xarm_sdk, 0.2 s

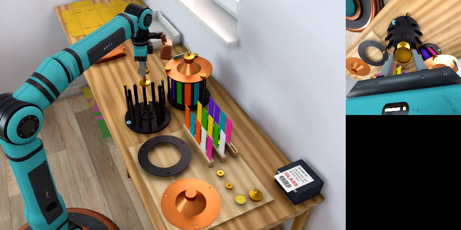R 599 213 273, 0 0 -100, 54 84 0, 46. Camera 84 -806 1072, 39 62 -68, 83 -56 -3
arm.set_servo_cartesian([599.3, 212.5, 273.4, -179.9, -0.2, 147.2])
arm.set_gripper_position(359)

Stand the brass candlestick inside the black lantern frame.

arm.set_servo_cartesian([598.5, 216.4, 267.9, -180.0, -0.3, 147.2])
arm.set_gripper_position(282)
